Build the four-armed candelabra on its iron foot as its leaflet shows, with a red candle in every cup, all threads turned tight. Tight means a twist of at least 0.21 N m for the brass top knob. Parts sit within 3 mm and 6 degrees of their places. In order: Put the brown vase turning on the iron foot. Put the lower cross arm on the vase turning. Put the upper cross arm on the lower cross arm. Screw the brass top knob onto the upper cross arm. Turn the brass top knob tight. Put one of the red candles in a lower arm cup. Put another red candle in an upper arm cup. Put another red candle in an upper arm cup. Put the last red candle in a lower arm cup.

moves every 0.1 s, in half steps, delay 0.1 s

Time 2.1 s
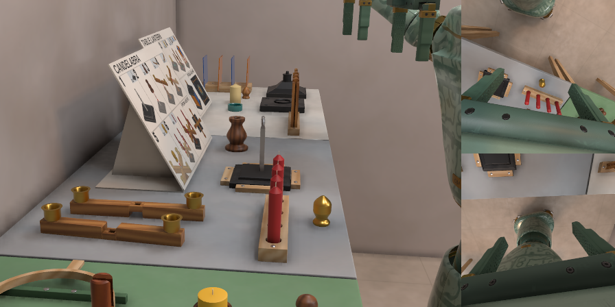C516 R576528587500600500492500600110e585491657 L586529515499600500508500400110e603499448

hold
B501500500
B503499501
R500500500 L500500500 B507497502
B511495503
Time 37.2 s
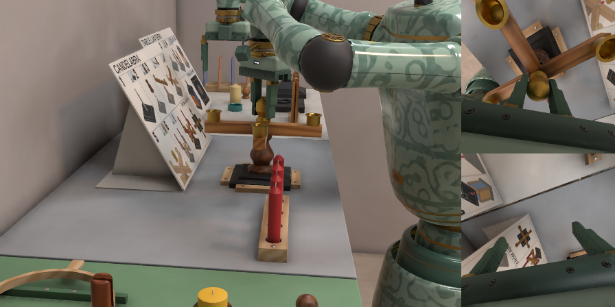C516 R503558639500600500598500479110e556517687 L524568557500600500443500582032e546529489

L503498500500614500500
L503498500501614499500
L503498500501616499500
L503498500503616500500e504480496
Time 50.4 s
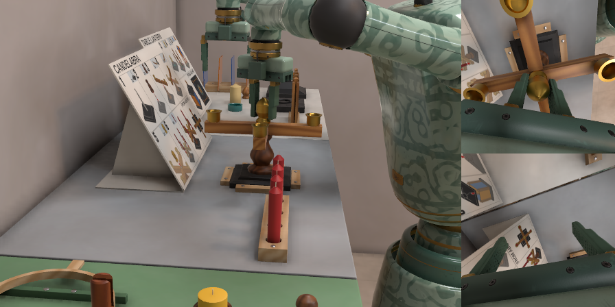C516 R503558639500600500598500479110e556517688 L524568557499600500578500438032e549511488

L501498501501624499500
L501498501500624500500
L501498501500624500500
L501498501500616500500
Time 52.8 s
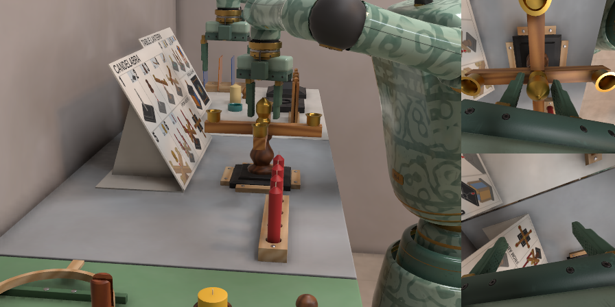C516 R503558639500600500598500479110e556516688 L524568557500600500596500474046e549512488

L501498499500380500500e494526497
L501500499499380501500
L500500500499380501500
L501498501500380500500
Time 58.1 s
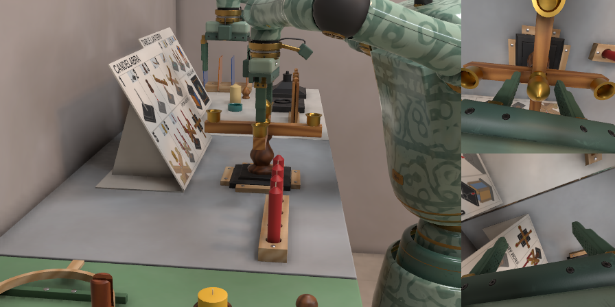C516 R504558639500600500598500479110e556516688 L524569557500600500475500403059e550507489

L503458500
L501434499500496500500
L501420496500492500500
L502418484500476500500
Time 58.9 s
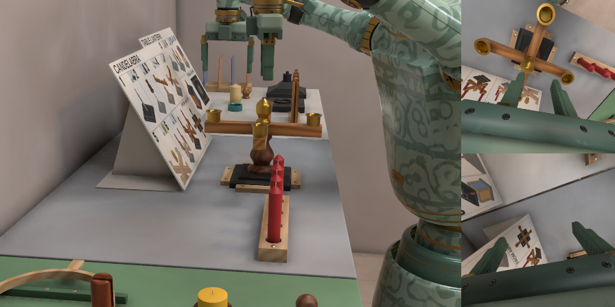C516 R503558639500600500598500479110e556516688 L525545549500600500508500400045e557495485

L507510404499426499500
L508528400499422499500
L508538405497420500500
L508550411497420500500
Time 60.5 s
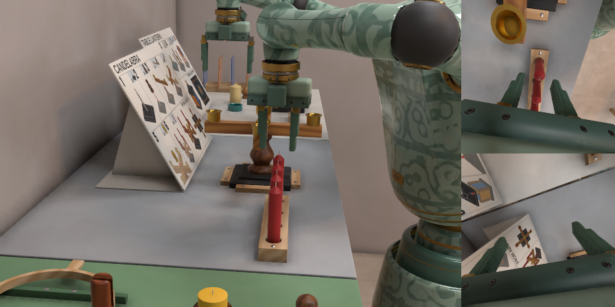C516 R504558639500600500598500479110e556516688 L528574510500600500597500476045e571514452

L503554500
L501546501
L500534500500500500460
L501520499500500500460
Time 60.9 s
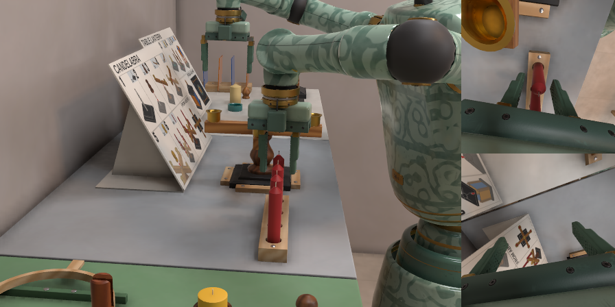C516 R503558639500600500598500479110e556516688 L528584510500600500597500476045e570519451

L503506500500500500467
hold
L501498501
L501480501
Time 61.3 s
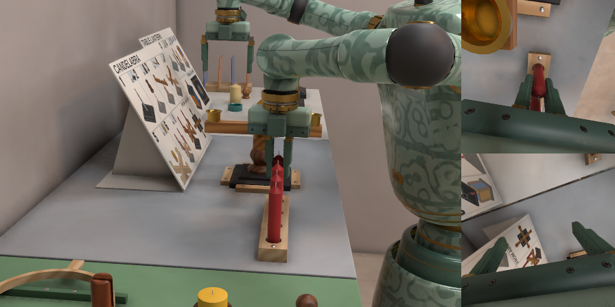C516 R504558639500600500598500479110e556516688 L528586510500600500597500476020e570521451

L501458501
L506438506501504501500
L511428517501510501500
L519422537500526500500
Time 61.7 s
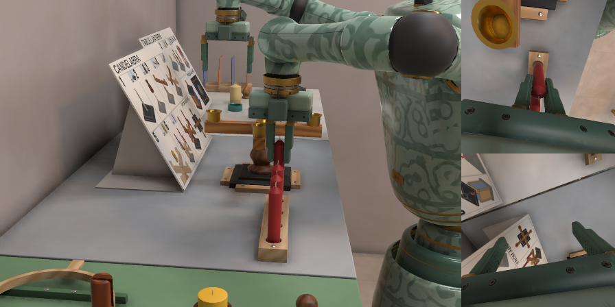C516 R504558639500600500598500479110e556516688 L529576511499600500597501474020e571517451

L525420560499544499500
L529426575499556499500
L527432582500560500500
L522440588501564499500
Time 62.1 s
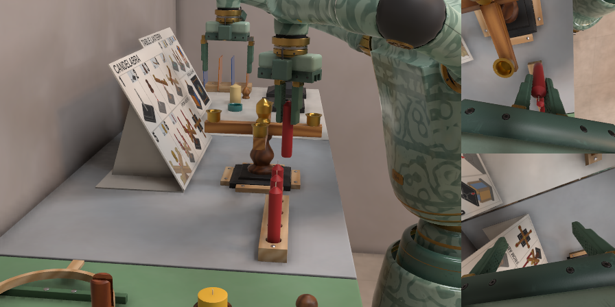C516 R504558639500600500598500479110e556516688 L534561524500600499583500444020e568507457

L517444592501564499500
L512450598503564500500
L506456600501564501500
L499462602501564501500
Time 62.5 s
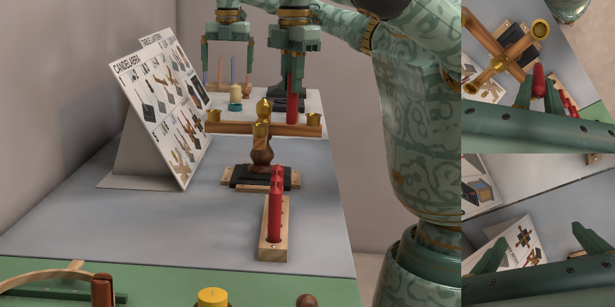C516 R503558639500600500598500479110e556516687 L537550543500600500549500413020e561498472

L493468605503564500500
L485476604501564499500
L476484604501562501500
L469492603501556501500
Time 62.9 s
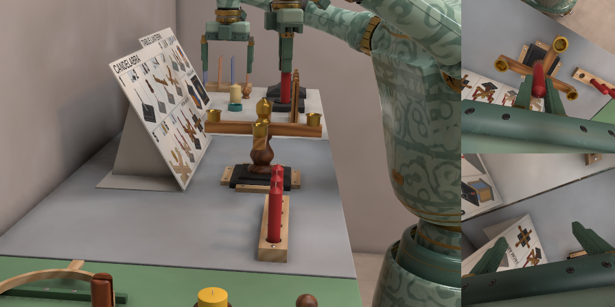C516 R503558639500600501598500479110e556516687 L535544565501600499504499400020e556493493

L465500593501546501500
L468508570501528501500
L475512546503512503500
L484510521
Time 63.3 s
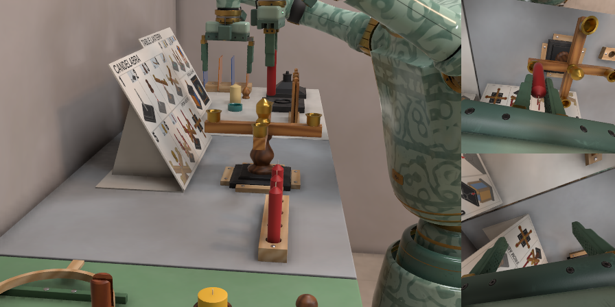C516 R503558639500600500598500479110e556516687 L528544583501600499476500403020e554493513

hold
hold
L501498499500500500500
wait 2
L499508499
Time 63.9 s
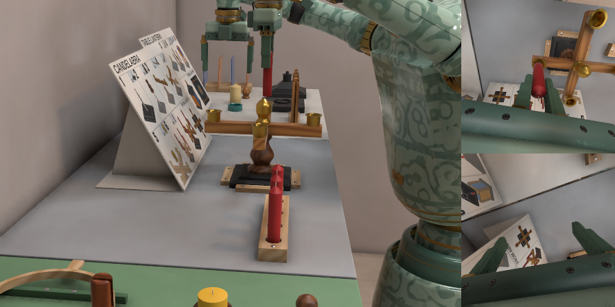C516 R503558639500600500598500479110e556516688 L527545584500600500476500403020e553494516

L497518497
L497526497
L500528497
L503528500
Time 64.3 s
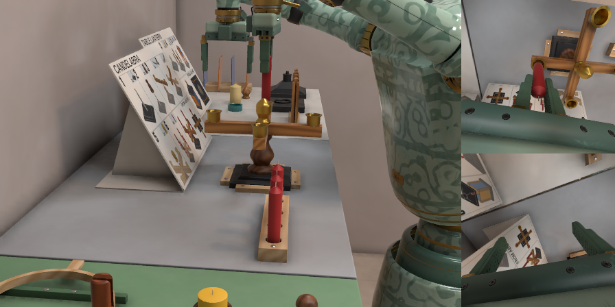C516 R503558639500600500598500479110e556516688 L526548584500600500476500403020e552496516

L503526500
L500516500
hold
hold
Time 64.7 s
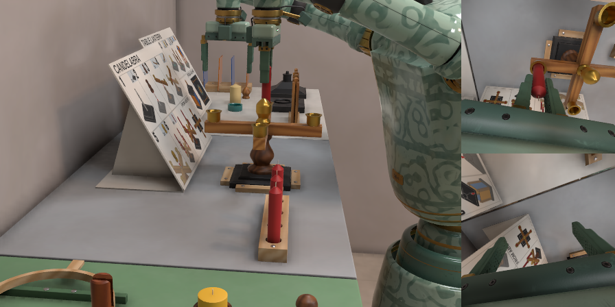C516 R503558639500600500598500479110e556516688 L526554584500600500476500403020e551499515

L501500499499500501524
hold
L501498501500500500500
L501498501
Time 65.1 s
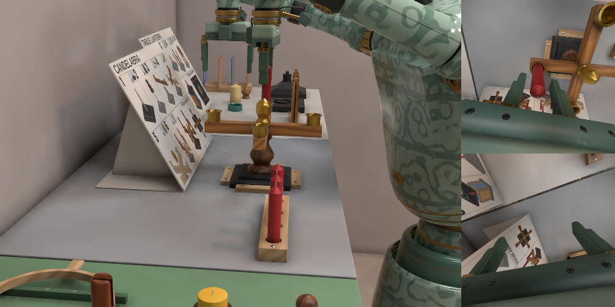C516 R503558639500600500598500479110e556516688 L526554584500600500476500403044e551499515

L503496500
L501480499
L501456499
L501436499
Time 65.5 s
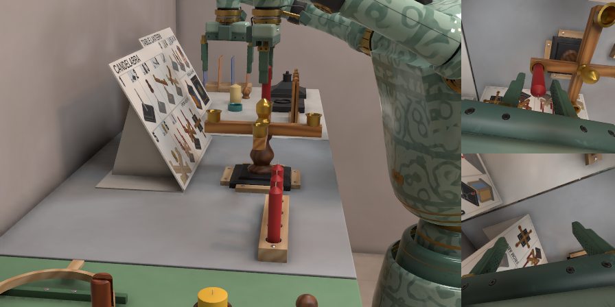C516 R503558639500600500598500479110e556517688 L526552584500600500476500403044e551498515

L503422494500496500500
L502416479500484500500
L502420459500470500500
L501432432500450500500
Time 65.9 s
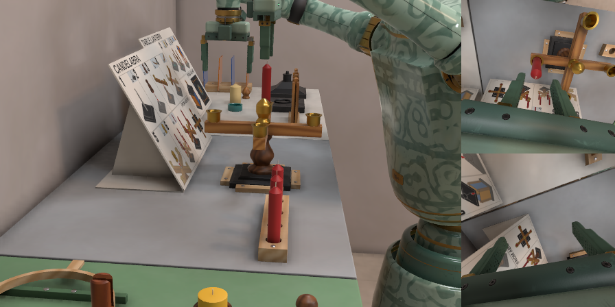C516 R504558639500600500598500479110e556516688 L526537582500600500480500402044e556490516

L500446414500432500500
L501464401499424499500
L501480395499422499500
L500494391499420499500e515504407
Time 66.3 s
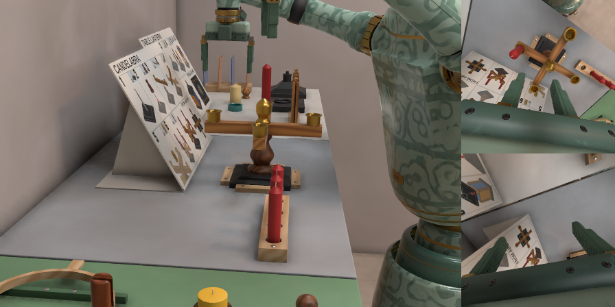C516 R503558639500600500598500479110e556516688 L526526565500600501524501403044e560484502

L500506391499420499500e517512408
L500518394497420497500e519518411
L501526395497420500500
L501534398497420500500
